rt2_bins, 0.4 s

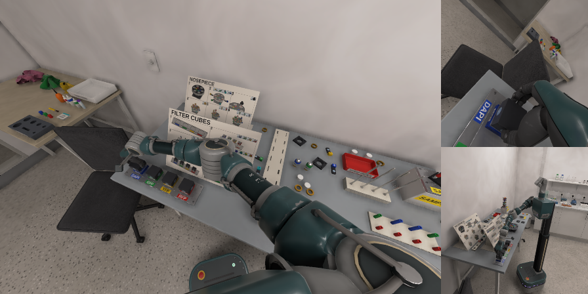R 608 277 68, 7 0 -100, 58 81 4, 46, tips 15 15 124, 24 76 125, 7 76 125, -11 43 56, -22 42 51. Base. Head -14 51. Camera 129 -18 681, 61 -15 -78, -24 -97 0

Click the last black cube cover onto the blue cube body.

0 127 128 117 128 128 128 173 128 128 128 128 128 128 128 128 128 128 128 128 128 128 128 128 128 128 128 128
